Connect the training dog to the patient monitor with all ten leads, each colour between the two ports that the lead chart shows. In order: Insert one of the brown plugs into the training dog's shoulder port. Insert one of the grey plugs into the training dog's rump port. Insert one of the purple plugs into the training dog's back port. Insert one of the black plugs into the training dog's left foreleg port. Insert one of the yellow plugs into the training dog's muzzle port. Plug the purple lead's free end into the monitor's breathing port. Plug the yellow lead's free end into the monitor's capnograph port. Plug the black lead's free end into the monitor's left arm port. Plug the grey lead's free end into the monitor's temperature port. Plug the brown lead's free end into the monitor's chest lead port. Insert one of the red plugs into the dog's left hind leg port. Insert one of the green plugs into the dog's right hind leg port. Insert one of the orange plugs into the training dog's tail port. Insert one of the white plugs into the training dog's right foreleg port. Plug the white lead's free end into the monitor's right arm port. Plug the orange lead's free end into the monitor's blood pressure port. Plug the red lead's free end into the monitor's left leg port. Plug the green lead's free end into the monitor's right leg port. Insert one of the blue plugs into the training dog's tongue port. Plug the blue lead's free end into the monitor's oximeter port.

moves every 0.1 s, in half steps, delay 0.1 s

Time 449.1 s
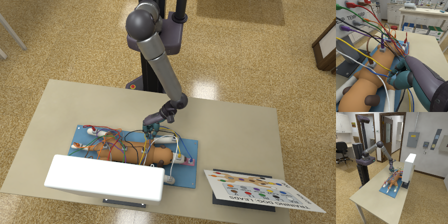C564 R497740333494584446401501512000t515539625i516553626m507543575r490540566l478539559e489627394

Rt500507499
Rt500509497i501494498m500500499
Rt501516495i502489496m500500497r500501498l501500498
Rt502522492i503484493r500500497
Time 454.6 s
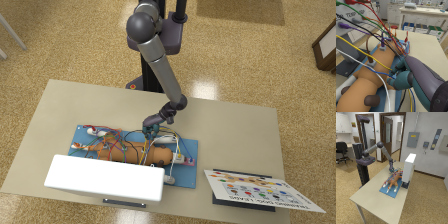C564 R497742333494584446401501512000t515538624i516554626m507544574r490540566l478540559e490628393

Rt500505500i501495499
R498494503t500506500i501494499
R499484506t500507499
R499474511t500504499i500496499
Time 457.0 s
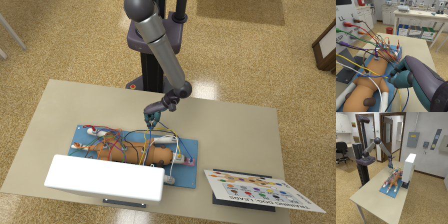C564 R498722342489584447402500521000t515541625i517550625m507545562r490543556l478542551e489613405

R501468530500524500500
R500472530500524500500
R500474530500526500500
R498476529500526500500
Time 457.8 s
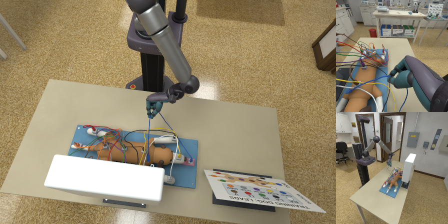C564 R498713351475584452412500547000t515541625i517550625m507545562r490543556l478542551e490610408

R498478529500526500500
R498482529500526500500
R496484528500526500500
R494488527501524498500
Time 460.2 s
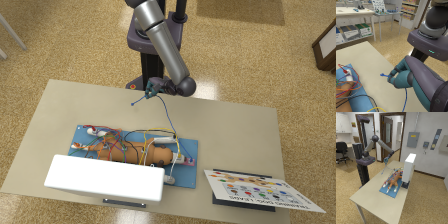C564 R494705371454587480460500592000t514541624i517550625m507545562r490543556l478542551e487608410

hold
hold
hold
hold
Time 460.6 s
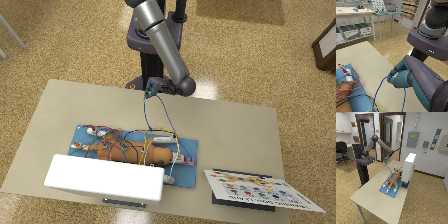C564 R494705371454587480460500592000t514541624i517550625m507545562r490543556l478542551e487608410

hold
hold
hold
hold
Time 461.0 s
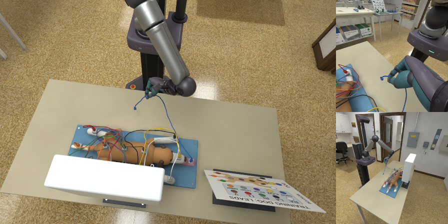C564 R494705371454587480460500592000t514541624i517550625m507545562r490543556l478542551e487608410

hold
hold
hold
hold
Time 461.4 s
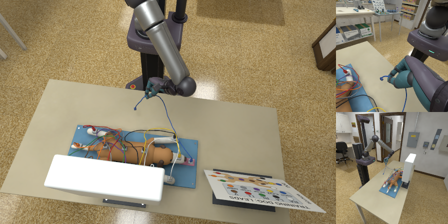C564 R494705371454587480460500592000t514541624i517550625m507545562r490543556l478542551e487608410

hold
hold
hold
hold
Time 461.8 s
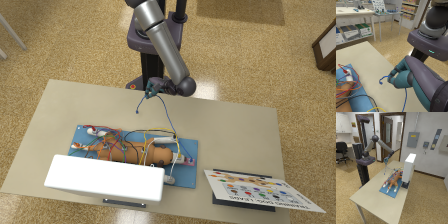C564 R494705371454587480460500592000t514541624i517550625m507545562r490543556l478542551e487608410

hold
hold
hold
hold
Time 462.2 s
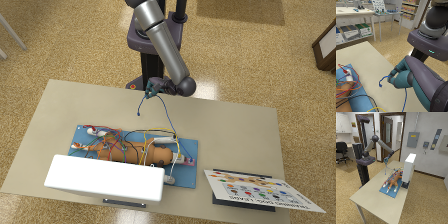C564 R494705371454587480460500592000t514541624i517550625m507545562r490543556l478542551e487608410

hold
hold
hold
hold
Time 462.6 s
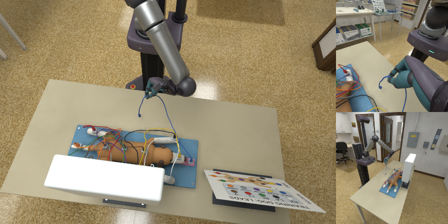C564 R494705371454587480460500592000t514541624i517550625m507545562r490543556l478542551e487608410

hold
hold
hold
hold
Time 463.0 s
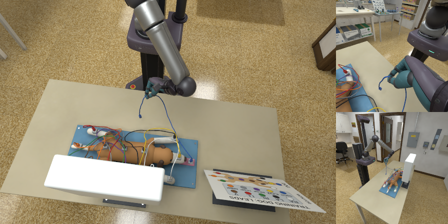C564 R494705371454587480460500592000t514541624i517550625m507545562r490543556l478542551e487608410

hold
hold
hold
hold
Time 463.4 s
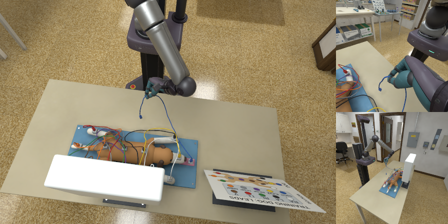C564 R494705371454587480460500592000t514541624i517550625m507545562r490543556l478541551e487608410

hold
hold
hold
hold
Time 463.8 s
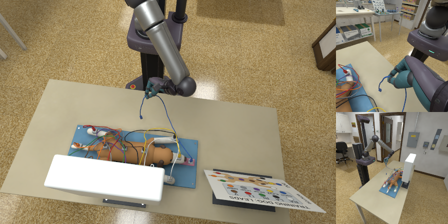C564 R494705371454587480460500592000t514541624i517550625m507545562r490543556l478542551e487608410

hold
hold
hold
R501504507500508500500
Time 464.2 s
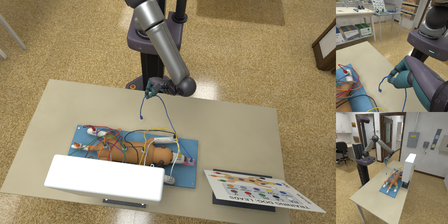C564 R494705371454587480460500592000t514541624i517550625m507545562r490543556l478542551e487608410

R502508508499516502500
R505512512501524503500
R506512510501526503500
R507514513501528503500
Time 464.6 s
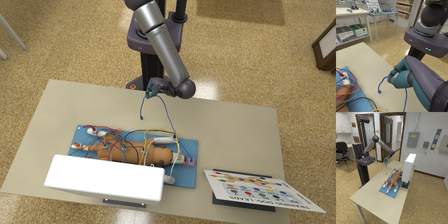C564 R494707372451586486471499596000t514541624i517550625m507545562r490543556l478542551e488610408

R507514513498528503500
R507514513498528503500
R507514513499526502500
R507514513499526502500
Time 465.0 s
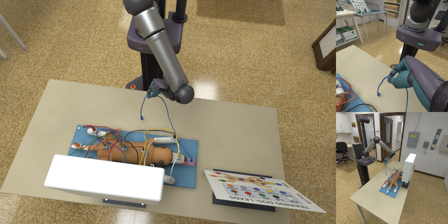C564 R496709374448585493486500599000t514541624i517550625m507545562r490543556l478542551e488613405

R509516512499526502500
R517522510499526502500
R529530505499524502500
R542536503499518502500
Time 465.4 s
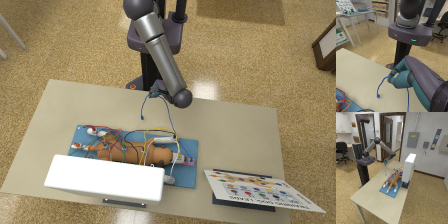C564 R498713376446584500501500600000t514541624i517550625m507545562r490543556l478542551e488616402

R548538499500514500500
R552540497500508500500
R555542496500506500500
R557544495
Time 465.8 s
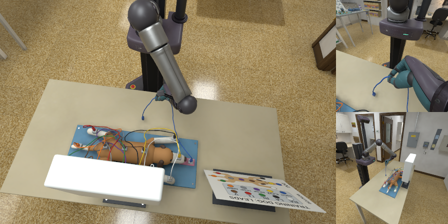C564 R507720375446584504507500600000t514541624i517550625m507545562r490543556l478541551e493623397

R558546494
R560550494
R559552496e533556470
R557554497e521566466
